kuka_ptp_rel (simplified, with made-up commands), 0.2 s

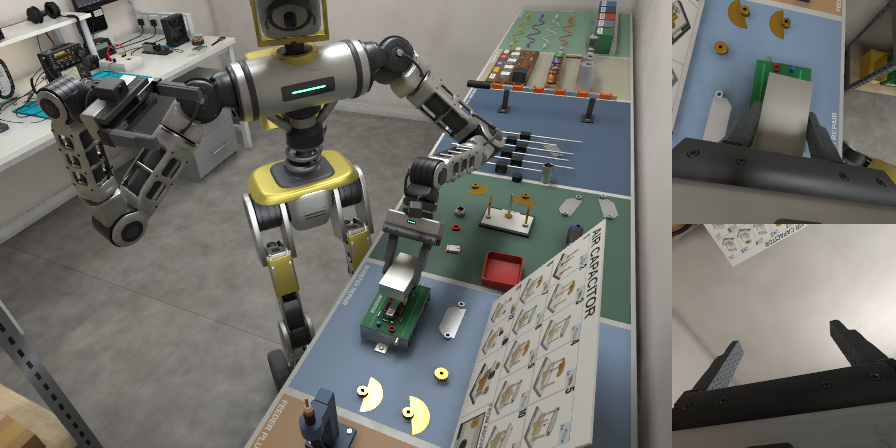R joints 22 45 46 132 -71 83 8, 331 -281 489, 66 75 -6, -72 66 20, 110. L joints 33 39 -52 121 -135 68 10, 420 60 102, 38 -48 -79, -79 -62 0, 53. Torso joints 445. Base. Camera 1045 -276 772, -76 25 -60, 37 93 -7

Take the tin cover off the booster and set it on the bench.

R: PTP_REL {A1 -0.03, A2 -0.05, A3 0.06, A4 -0.07, A5 0.03, A6 0.06, A7 -0.08}
L: PTP_REL {A1 -3.64, A2 10.02, A3 1.65, A4 4.74, A5 8.35, A6 -5.11, A7 -8.61}
L: GRIP(43.3)
